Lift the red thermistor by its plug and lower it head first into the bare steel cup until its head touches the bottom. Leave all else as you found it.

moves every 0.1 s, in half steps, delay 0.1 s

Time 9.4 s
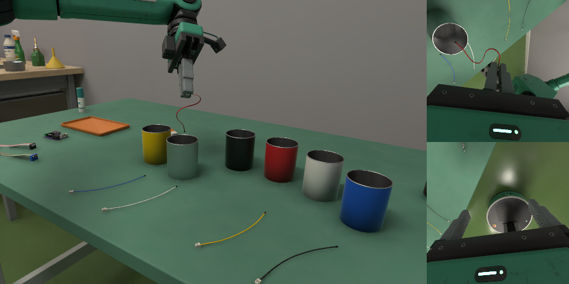C519 R561520266500600500513500401110e538479176 L489525400510575435535436432005e402483391

hold
hold
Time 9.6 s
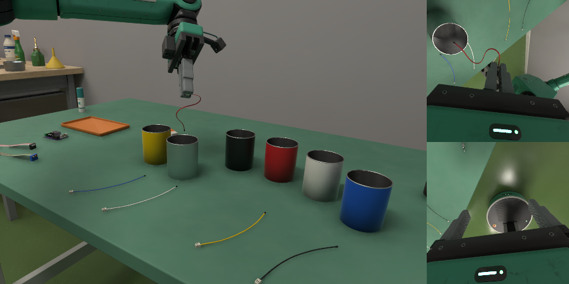C519 R561520266500600500513500401110e538479176 L489525400510575435535436432005e402483391

L496510499
L496524499498500500500
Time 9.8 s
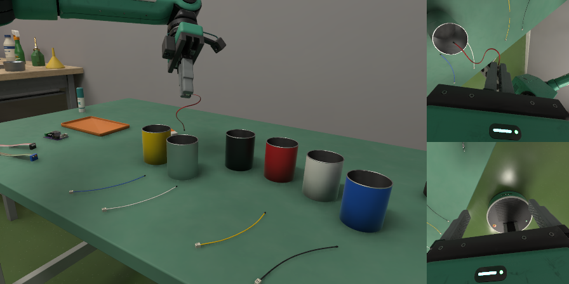C519 R561520266500600500513500401110e538479176 L489525400510575435535436432005e402483391

L499536504496500499500
L500544508494500499500
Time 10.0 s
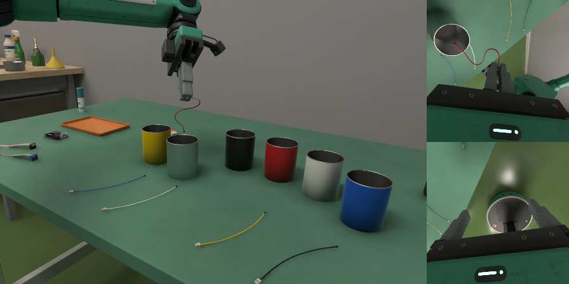C519 R561520266500600500513500401110e538479176 L488529400510574434535435432005e402485391

L504548509494500499500
L506548509494500499500
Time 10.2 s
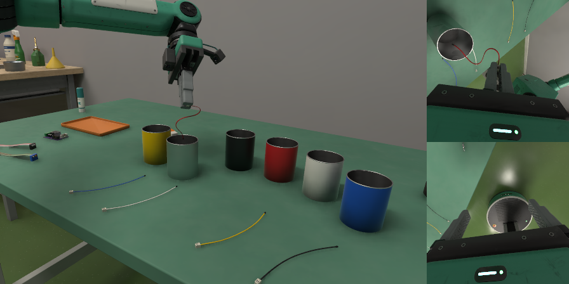C519 R561520266500600500513500401110e538479176 L489534401510573432535433434005e404487393

L498546510494500499500
L486544510494500499500
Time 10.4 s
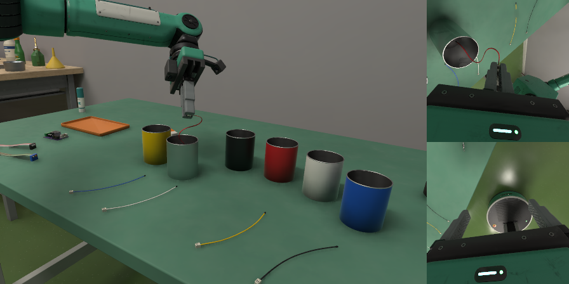C519 R561520266500600500513500401110e538479176 L490539403510571430534432435005e405490394

L476538510
L474532507
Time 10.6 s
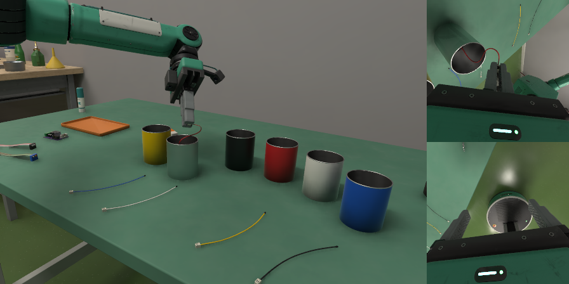C519 R561520266500600500513500401110e538479176 L488544404511569429534430437005e405491394

L483526505
L492522500
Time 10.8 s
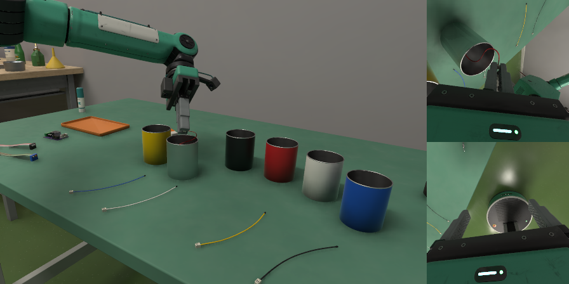C519 R561520266500600500513500401110e538479176 L485547405511569429534430437005e404490394

L496520499
L498516498
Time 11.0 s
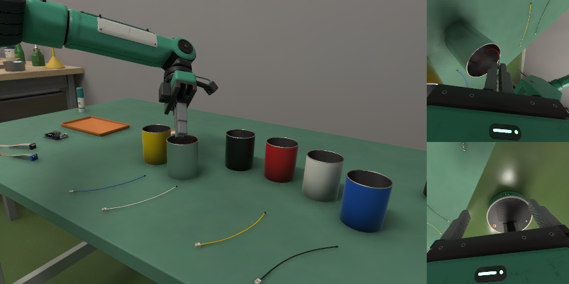C519 R561520266500600500513500401110e538479176 L485550405511569429534430437005e404491394

L498508498
hold
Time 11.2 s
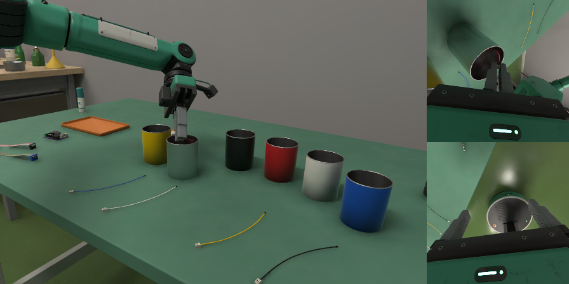C519 R561520266500600500513500401110e538479176 L485551405511569429534430437005e405491394

hold
hold
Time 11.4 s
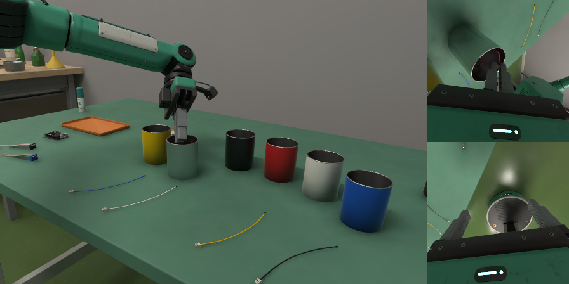C519 R561520266500600500513500401110e538479176 L485552405511570429534430437005e404491394

hold
L498498498498500500510
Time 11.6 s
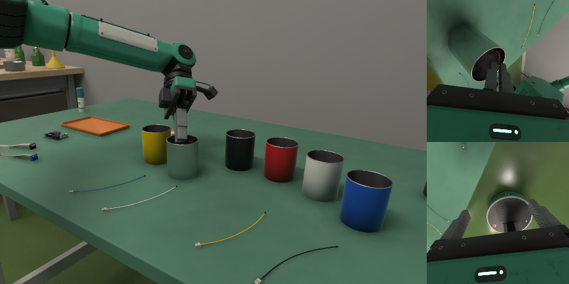C519 R561520266500600500513500401110e538479176 L485551405511570429534430437005e404491394

hold
hold
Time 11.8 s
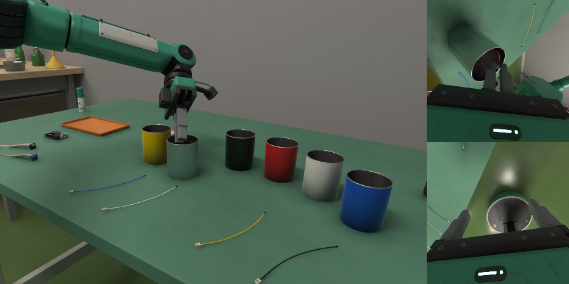C519 R561520266500600500513500401110e538479176 L485552405511569428534430438015e405492394

hold
hold
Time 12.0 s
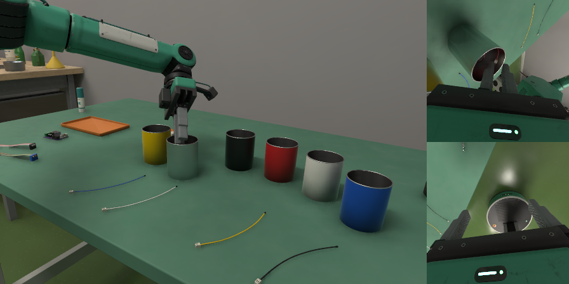C519 R561520266500600500513500401110e538479176 L485552405511569428534430438015e405492394

hold
L498496500
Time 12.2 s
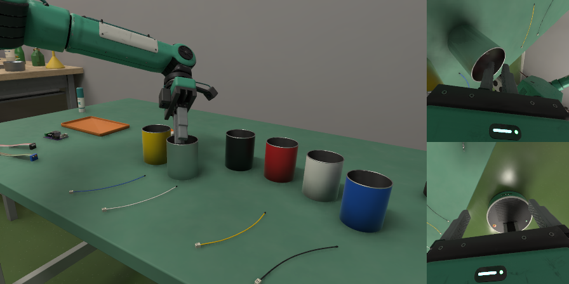C519 R561520266500600500513500401110e538479176 L485552405511569428534430438015e405492394

L497488506
L495476515
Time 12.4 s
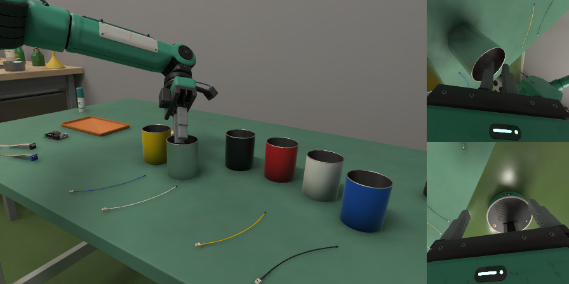C519 R561520266500600500513500401110e538479176 L485551406511569428534430438015e405492394

L493458525
L492444531500500500530
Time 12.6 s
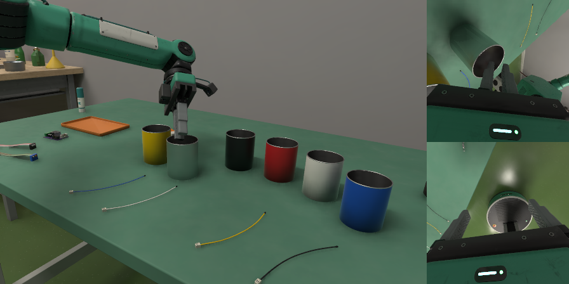C519 R561520266500600500513500401110e538479176 L485547409511569428534430438015e405492394

L494434531e513502505
L495432526
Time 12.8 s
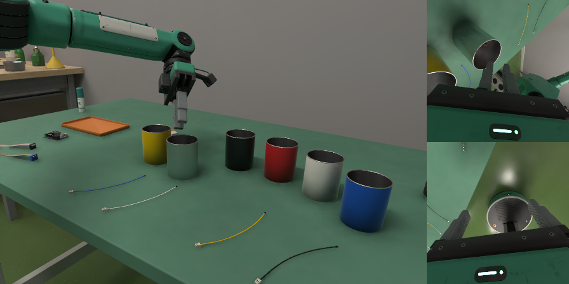C519 R561520266500600500513500401110e538478176 L484540412511569428534430438040e406492395

L495444515
L495460507
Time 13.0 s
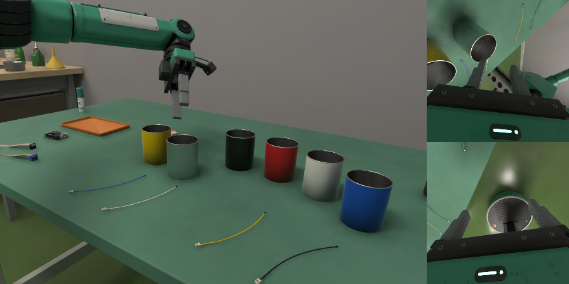C519 R561520266500600500513500401110e538478176 L484534414511569428534430437045e407492395

L498480502
L498492500
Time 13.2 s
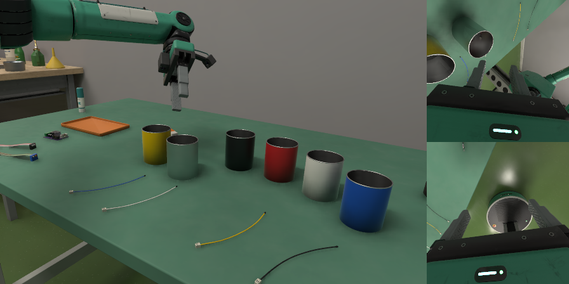C519 R561520266500600500513500401110e538478176 L484532415511569429534430437045e407492395

hold
hold
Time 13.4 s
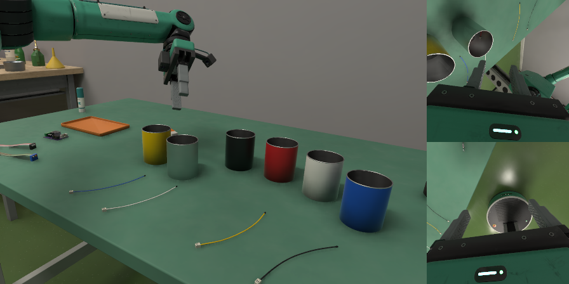C519 R561520266500600500513500401110e538478176 L484532415511569428534430437045e407492395

hold
hold
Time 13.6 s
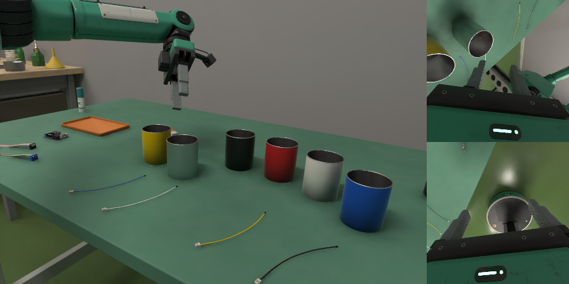C519 R561520266500600500513500401110e538478176 L484532415511569428534430437045e407492395

hold
hold
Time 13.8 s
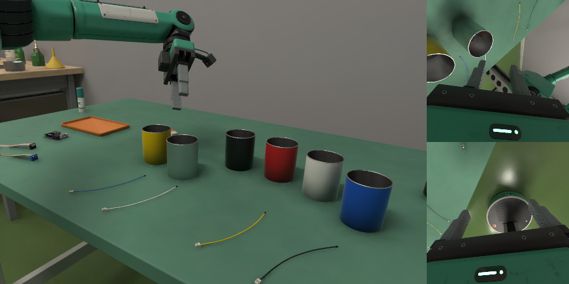C519 R561520266500600500513500401110e538478176 L484532415511569428534430437045e407492395

hold
hold
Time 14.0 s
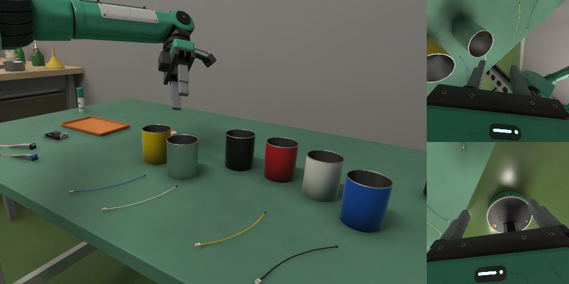C519 R561520266500600500513500401110e538478176 L484532415511569428534430437045e407492395

done
